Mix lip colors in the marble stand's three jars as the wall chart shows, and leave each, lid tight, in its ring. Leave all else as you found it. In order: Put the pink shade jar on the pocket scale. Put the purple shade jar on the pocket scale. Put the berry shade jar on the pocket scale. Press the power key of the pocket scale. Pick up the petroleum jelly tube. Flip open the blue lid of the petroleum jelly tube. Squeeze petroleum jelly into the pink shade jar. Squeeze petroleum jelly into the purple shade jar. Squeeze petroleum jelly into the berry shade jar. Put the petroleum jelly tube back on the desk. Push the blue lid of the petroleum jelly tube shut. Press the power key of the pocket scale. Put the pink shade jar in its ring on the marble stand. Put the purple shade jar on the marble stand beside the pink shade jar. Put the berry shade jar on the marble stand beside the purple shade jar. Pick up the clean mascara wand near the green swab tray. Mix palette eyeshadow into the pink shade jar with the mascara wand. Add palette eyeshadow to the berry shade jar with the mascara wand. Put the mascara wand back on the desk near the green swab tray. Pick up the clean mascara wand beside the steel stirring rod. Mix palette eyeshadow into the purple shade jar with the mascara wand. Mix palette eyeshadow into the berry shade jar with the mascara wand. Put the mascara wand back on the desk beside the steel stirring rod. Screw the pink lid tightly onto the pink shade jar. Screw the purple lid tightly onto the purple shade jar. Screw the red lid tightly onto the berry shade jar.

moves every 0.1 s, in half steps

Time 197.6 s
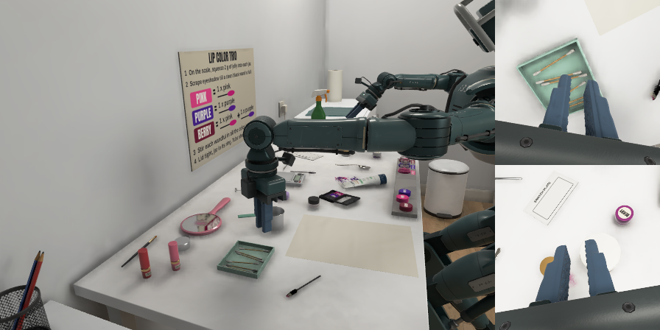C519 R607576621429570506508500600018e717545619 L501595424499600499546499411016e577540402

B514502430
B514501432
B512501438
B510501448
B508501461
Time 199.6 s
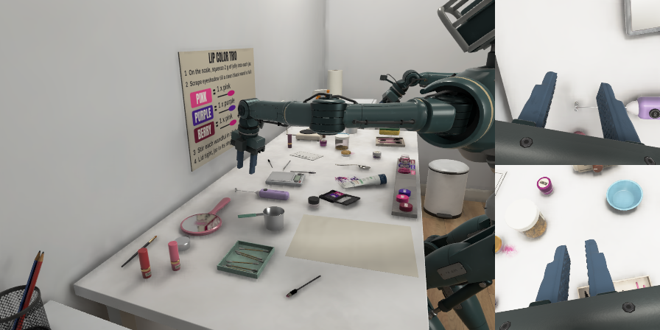C519 R637576640433571524533500594018e746545608 L494598528489598516576519438044e546541458

L535506614520460494500e499496556
L538506612521458491500
L540508610521458488500
L543508611522460486500
L546508609521460484500
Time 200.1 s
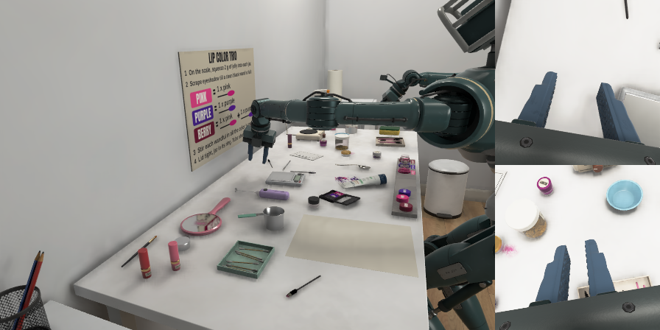C519 R637576640433571524533500594018e746545608 L505601558490595530595518475044e547542474

L549508609521460484500
L552510607520460479500
L551508603519462478500
L542506580515470483500
L529502555511480488500
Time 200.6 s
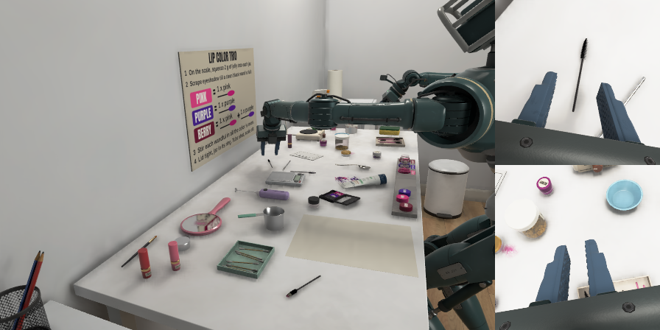C519 R637577640433571524533500594018e746545608 L517603583494591542600502509044e551545491

L515502526
L504502509
L498500501500500500500
hold
L500502500500500500476
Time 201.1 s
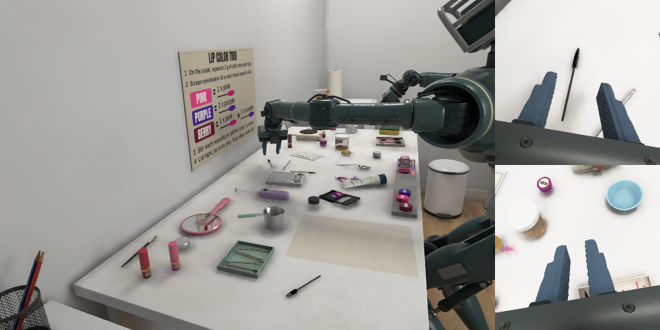C519 R637576640433570524533500594018e746545608 L518603586495590543599500512043e552546493

L495522503503502501500
L492542506503504501500
L493534504
hold
hold
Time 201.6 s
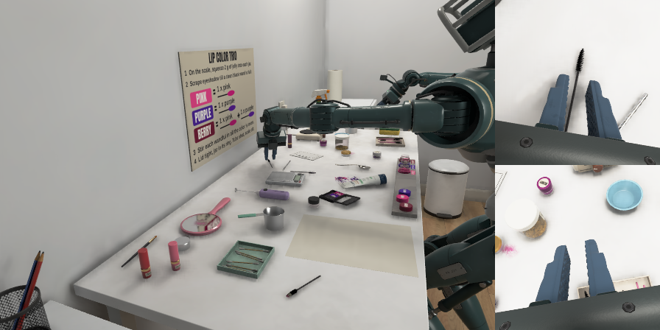C519 R637576640433570524533500594018e746545608 L517609587496589544599500510020e553550495

hold
hold
L500502500
L500506500
L500510500
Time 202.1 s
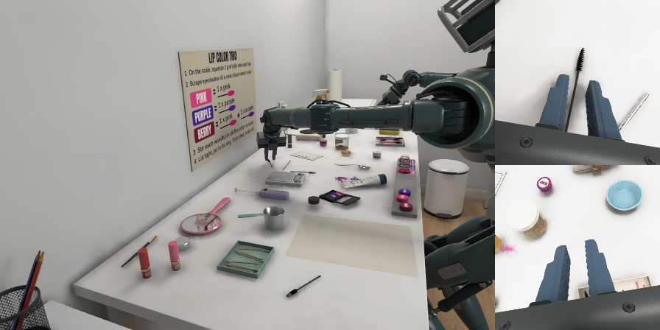C519 R637576640433570524533500594018e746545608 L517610587496590544599500510020e553550495

L500510500497500499500
L500510500
L500510500
L497510499
L498510501
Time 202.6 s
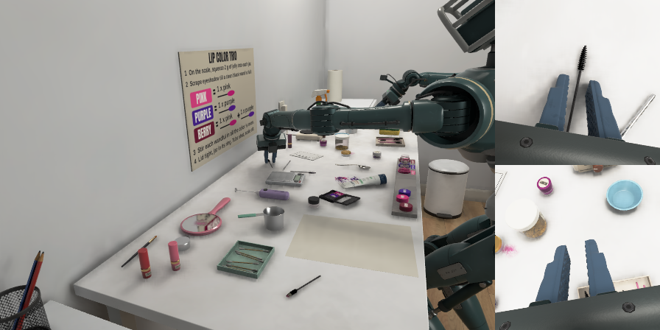C519 R637576640433570524533500594018e746545608 L517612586496590543599500510020e553551496

L500510500
L500510500
L500512500
L500500500
hold
